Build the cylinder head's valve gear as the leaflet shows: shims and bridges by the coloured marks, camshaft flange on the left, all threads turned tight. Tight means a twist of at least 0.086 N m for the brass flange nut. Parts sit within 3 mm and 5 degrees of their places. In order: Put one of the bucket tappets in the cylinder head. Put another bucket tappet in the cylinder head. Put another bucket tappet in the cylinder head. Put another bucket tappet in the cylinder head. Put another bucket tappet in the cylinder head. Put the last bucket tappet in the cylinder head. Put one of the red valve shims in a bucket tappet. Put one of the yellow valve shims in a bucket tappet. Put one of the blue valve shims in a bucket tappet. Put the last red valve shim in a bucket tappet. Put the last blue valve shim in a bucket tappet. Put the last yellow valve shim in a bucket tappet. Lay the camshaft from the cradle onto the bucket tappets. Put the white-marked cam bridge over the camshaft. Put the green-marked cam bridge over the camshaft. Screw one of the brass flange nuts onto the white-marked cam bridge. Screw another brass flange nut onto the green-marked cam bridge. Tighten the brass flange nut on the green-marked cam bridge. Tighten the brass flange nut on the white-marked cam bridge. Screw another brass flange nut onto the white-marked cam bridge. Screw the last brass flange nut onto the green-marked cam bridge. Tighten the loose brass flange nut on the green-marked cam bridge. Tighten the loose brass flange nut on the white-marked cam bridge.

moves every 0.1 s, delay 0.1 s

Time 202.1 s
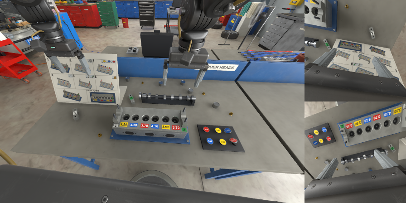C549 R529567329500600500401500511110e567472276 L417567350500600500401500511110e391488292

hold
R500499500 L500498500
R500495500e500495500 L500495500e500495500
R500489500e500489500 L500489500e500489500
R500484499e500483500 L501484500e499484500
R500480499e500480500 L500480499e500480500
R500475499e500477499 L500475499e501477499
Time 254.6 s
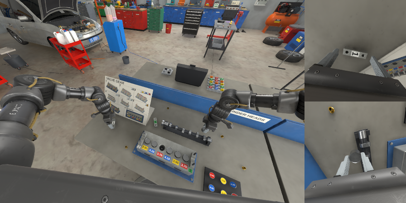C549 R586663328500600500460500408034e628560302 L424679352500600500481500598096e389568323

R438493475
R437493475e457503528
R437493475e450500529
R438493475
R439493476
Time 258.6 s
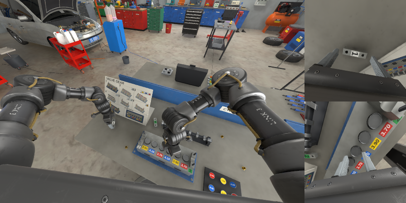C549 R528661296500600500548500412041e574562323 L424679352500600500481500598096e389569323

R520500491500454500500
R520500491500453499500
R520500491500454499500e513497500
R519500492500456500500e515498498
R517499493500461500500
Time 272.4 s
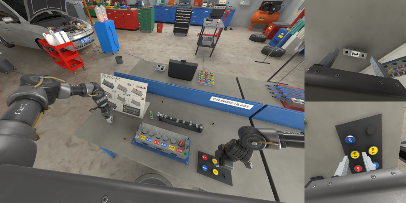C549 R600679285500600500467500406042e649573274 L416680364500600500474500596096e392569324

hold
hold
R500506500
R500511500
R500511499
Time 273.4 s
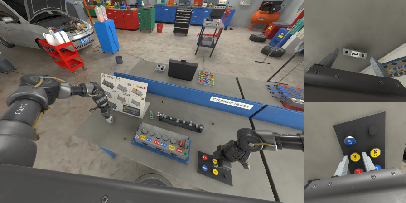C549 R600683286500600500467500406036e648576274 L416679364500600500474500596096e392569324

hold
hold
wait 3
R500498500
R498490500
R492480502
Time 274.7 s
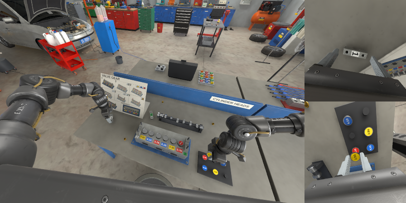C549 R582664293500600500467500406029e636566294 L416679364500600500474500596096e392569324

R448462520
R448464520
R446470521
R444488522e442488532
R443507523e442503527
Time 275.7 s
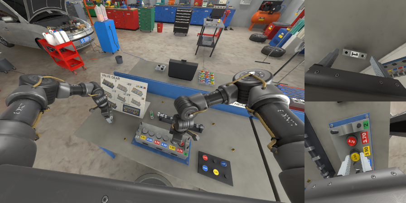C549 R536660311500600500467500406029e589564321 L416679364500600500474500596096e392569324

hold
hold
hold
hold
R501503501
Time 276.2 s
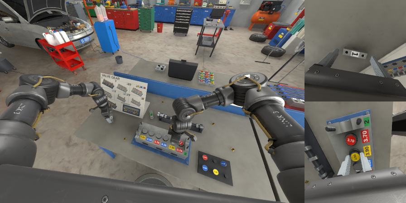C549 R536662311500600500467500406029e589565321 L416679364500600500474500596096e392569324

R502506501
R502507500
R501504499
R500502499
R499501500500500500510
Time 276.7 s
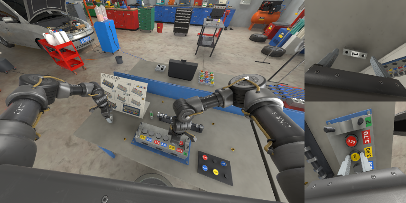C549 R536664311500600500467500406029e589567321 L416679364500600500474500596096e392569324

hold
R500500500
hold
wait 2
R500498500
R503491499
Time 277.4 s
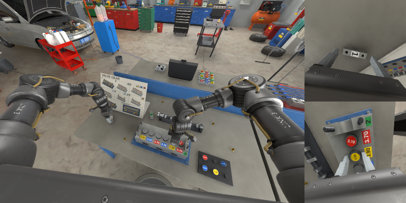C549 R536664311500600500467500406039e589567321 L416679364500600500474500596096e392569324

R507481497
R520470492500502500500
R534464487500503500500e534468492
R547468482500503500500e545470485
R555479479500503500500e553478479
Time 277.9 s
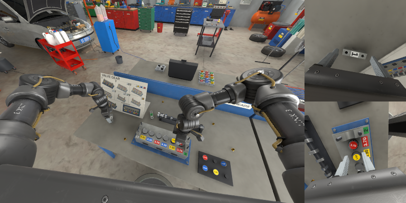C549 R546652307500600500465500406039e602555318 L416679364500600500474500596096e392569324

R558497478499504499500
R557513478499504499500
R556524479499504499500
R555529479500504499500
R555531478500504499500
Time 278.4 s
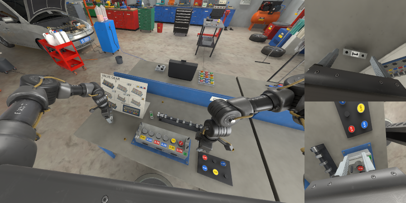C549 R574655297501600499459500409039e630560300 L416680364500600500474500596096e392569324

R555531478500504500500
R555530478500503500500e546513440
R554530479500503499500
R549528481500503499500
R543526484500503499500
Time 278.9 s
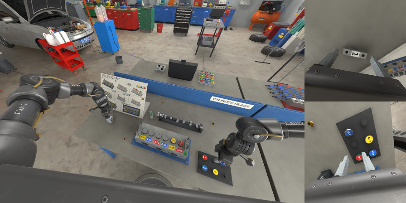C549 R601670286501600499453500412039e651568272 L416679364500600500474500596096e392569325

R530523489500502500500
R516519494e506511480
R505511498
R501504500
hold
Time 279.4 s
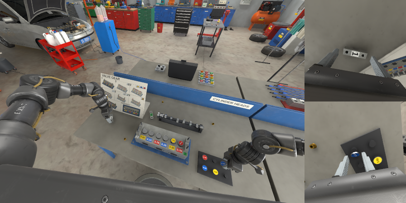C549 R611680282501600499451500413039e654572262 L416679364500600500474500596096e392569324

hold
hold
R500505500500499500500
R500510500501498501500
R500510499
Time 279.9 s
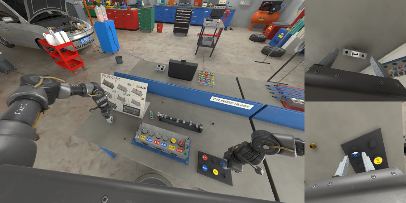C549 R612681282501600499452500412039e654573262 L416679364500600500474500596096e392569324

R500506500
R499502500500500500500
R499500500500500500488
hold
R500500500
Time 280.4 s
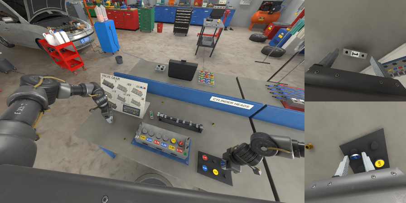C549 R612683282501600500453500412033e654573262 L416679364500600500474500596096e392569324

hold
hold
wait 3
R500499500
R499491500
R495481502
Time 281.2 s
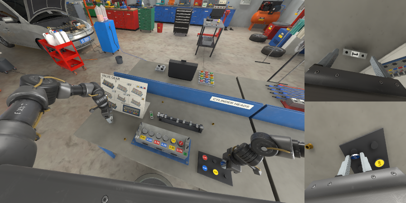C549 R611682282501600500453500412029e654573262 L416679364500600500474500596096e392569324

R481471507500499500500
R466465513500498500500
R453465519500497500500
R447467521e467490562
R445469521499497500500e460487566
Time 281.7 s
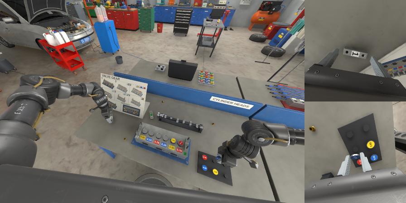C549 R594667289500600500455500411029e647568279 L416679364500600500474500596096e392569324

R445470521500497500500e454484564
R446470520500497500500
R445470520500498500500e443472556
R445471520499498500500e440466550
R445473520500497500500e439468541
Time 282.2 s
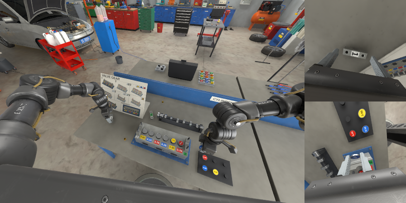C549 R567651299501600500460500409029e620556308 L416679364500600500474500596096e392569324

R443485521500497500500e441483533
R442499521500497501500e442498527
R441512522500497501500
R444519521500497501500
R447521520500497501500
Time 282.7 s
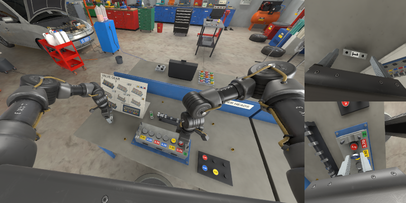C549 R538651310500600500465500406029e591556321 L416679364500600500474500596096e392569324

R454520517
R468518511501498500500
R483515506
R495510503
hold
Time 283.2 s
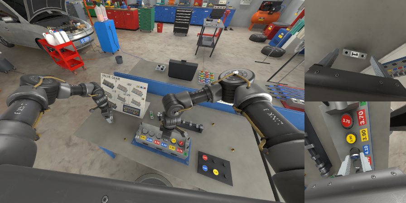C549 R524660315500600500467500406029e577563323 L416679364500600500474500596096e392569324

hold
hold
hold
R499503500
R500507501
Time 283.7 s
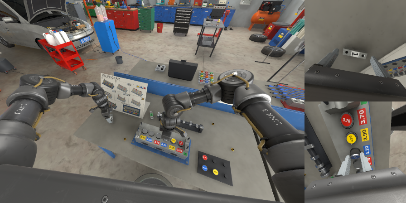C549 R524660315500600500467500406029e577564323 L416679364500600500474500596096e392569324

R500508501
R500505500
R500504499
R500504499
R500504500
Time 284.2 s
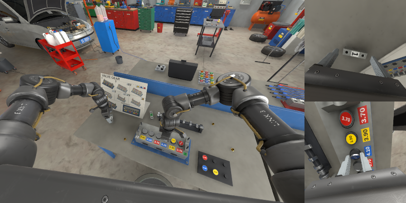C549 R524663315500600500467500406030e577566323 L416679364500600500474500596096e392569324

R500504500
R500504500e498501500
R500503500e498500500
R500502500e499500500
R500501500500500500509
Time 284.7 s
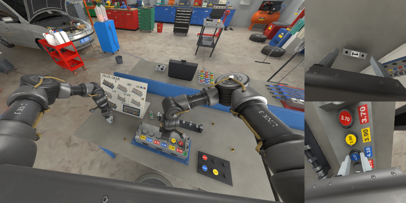C549 R524665315500600500467500406030e577567323 L416680364500600500474500596096e392569324

hold
hold
hold
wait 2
R501498499
R503491499
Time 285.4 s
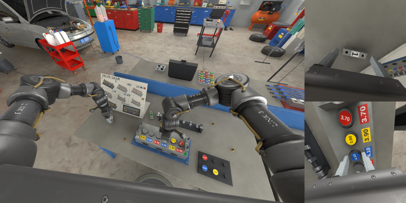C549 R524665315500600500467500406039e577567323 L416680364500600500474500596096e392569324

R508482497500500500503
R524474491
R540470484
R553471479e552473491
R558475477e554476486
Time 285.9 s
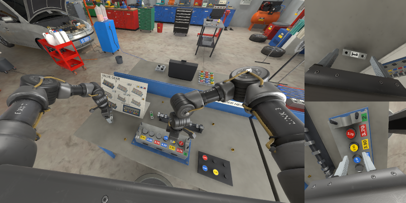C549 R538652310500600501467501406042e591557321 L416679364500600500474500596096e392569324

R560484476e558485480
R559495476e560496475
R556516477e558514471 Le499502499
R551533479e553528469
R547544481
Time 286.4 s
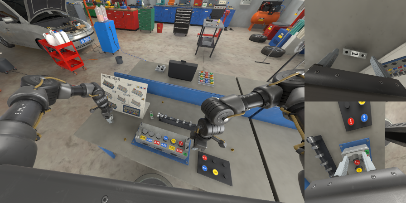C549 R566655299500600500467500406042e619559309 L416680364500600500474500596096e392570324

R544547483
R540546484500500500500
R536542485
R525532490
R513523494
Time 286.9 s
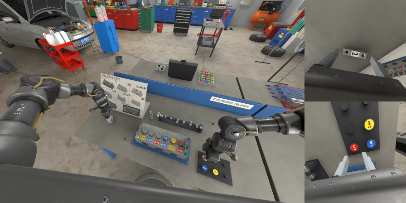C549 R584676291500600500467500406042e637575290 L416679364500600500474500596096e391570324

R504512499
R500504500
hold
hold
hold
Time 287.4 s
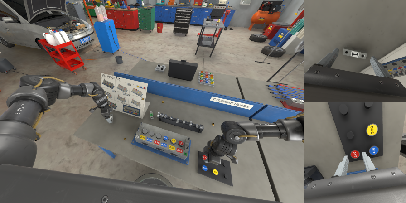C549 R586679291500600500467500406042e639577288 L416680364500600500474500596096e392570324

R501506500
R500511500
R500511500
R500506500e498502502
R500503500
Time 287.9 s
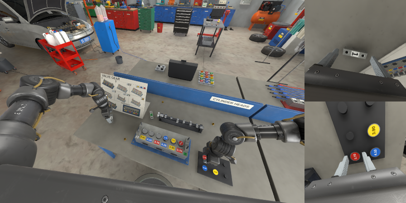C549 R586683291500600500467500406042e638579288 L416679364500600500474500596096e392570324

R500501499500500500486
hold
hold
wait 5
R499498501
R498490501
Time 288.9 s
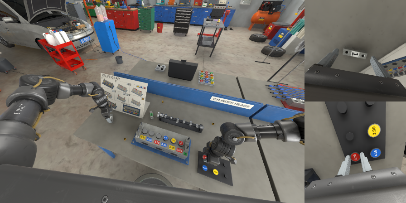C549 R586683291500600500467500406029e638578288 L416679364500600500474500596096e392570324

R494480503
R483467507
R470458512
R462453514
R459451516e459463542
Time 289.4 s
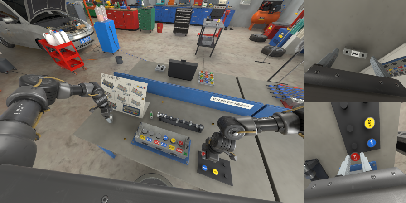C549 R578668294499600501467500406029e630569299 L416679364500600500474500596096e391570324

R458450516e454456540
R457453516
R451469518
R445488521
R440506523
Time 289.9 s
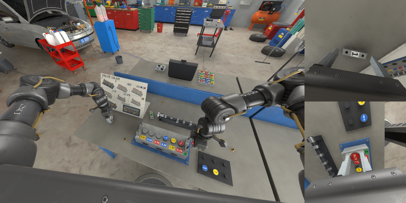C549 R555648303500600500467500406029e605553317 L416679364500600500474500596096e392570324

R440515524
R440519523e440517515
R442519522e444514511
R445518520
R452517519
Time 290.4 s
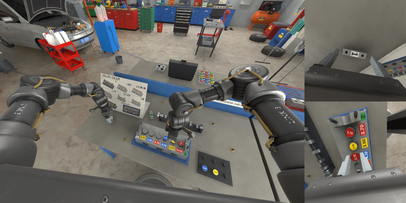C549 R526656314500600500467500406029e576560323 L416679364500600500474500596096e392570324

R466516514
R481515508
R494510503
hold
R501500500
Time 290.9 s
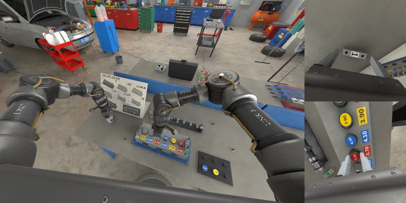C549 R513662319500600500467500406029e567565323 L416679364500600500474500596096e392570324

hold
hold
R500504500
R500507501
R501507500
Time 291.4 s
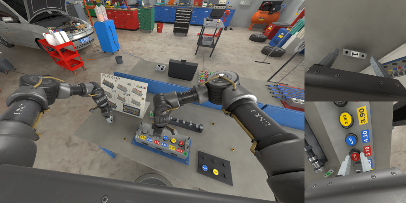C549 R513663319500600500467500406029e567566323 L416679364500600500474500596096e392570324

R501504500
hold
R500501500500500500510
hold
R500500500
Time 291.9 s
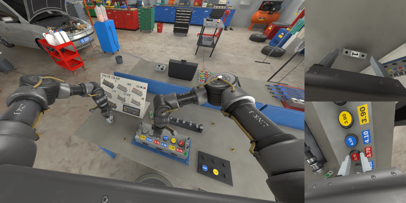C549 R513664319500600500467500406029e566567323 L416679364500600500474500596096e392570324

hold
hold
hold
R500498499
R504490498
R510482497
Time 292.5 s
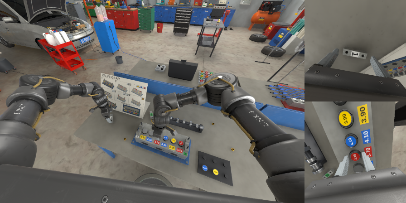C549 R513663319500600500467500406039e567566323 L416679364500600500474500596096e392570324

R527477491
R543476483e540478499
R554478478
R558480475
R557481472
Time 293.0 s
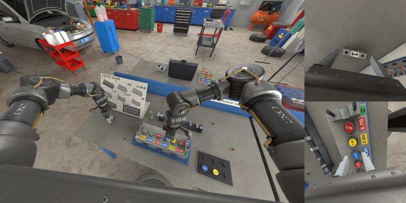C549 R533652311500600500467500406039e587557322 L416679364500600500474500596096e392570324

R556482470
R554491467
R553503465e548503479
R549520465
R544534467
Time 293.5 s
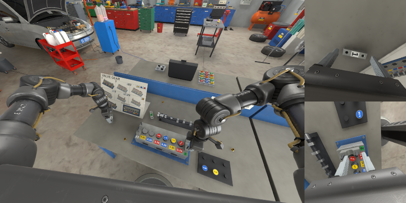C549 R560651295500600500467500406039e613557313 L416680364500600500474500596096e392570324

R539544469
R537546469
R534544469
R529540472
R521533479
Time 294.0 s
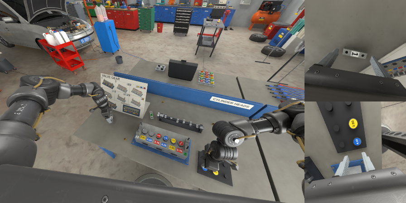C549 R578673279500600500467500406039e633578293 L416680364500600500474500596096e392570324

R512523489
R504512496
hold
hold
hold
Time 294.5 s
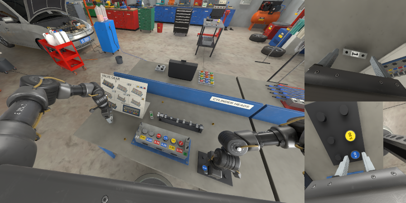C549 R581679276500600500467500406039e637583287 L416680364500600500474500596096e392570324

hold
R500506500e498502502
R500511500
R500511500
R500506500
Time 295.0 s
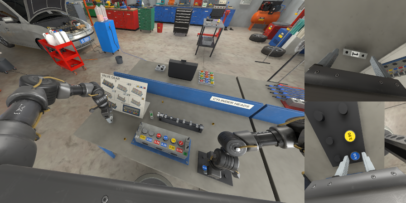C549 R581682276500600500467500406039e637584287 L416679364500600500474500596096e392570324

hold
R499500500500500500488
hold
hold
R500500500
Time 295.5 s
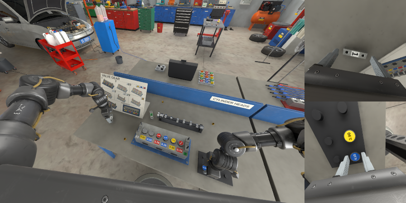C549 R581682277500600500467500406030e636585287 L416679364500600500474500596096e392570324

hold
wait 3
R500498501
R499490502
R495478506
R486465516
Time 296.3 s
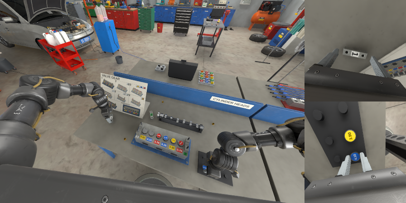C549 R581680277500600500467500406029e636582289 L416679364500600500474500596096e392570324

R477456528
R471452534
R467452536e462452542
R465453535
R463458534
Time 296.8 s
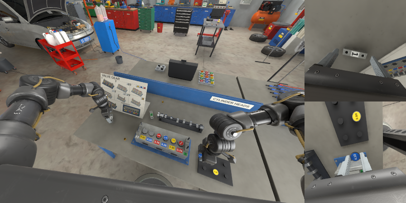C549 R568658291500600500467500406029e620562308 L416679364500600500474500596096e392570324

R457472535
R452487536
R448502534
R445510533e448507519
R444514529e446510516
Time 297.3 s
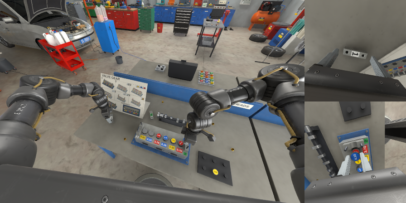C549 R545650309500600499467500406029e596556320 L416679364500600500474500596096e392570324

R443514525e443510513
R440515521
R439514519
R441513515
R446513511
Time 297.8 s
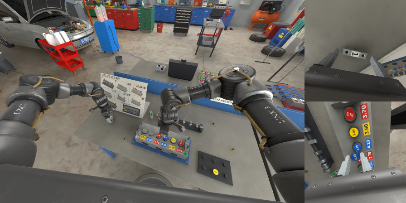C549 R516656321500600499467499406029e567562324 L416679364500600500474500596096e392569324

R460514507
R477514503
R492509501
R499504501
hold
